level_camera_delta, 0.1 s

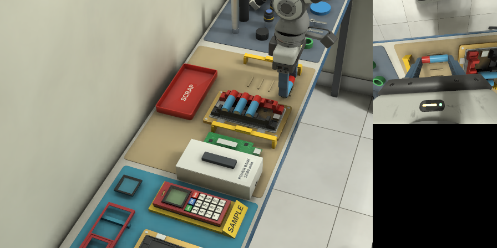R 178 870 1016, 1 100 -1, -40 -1 -92, 64. Camera 896, -5 70 71, 100 7 0

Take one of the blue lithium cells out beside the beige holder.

R499501500500500500490
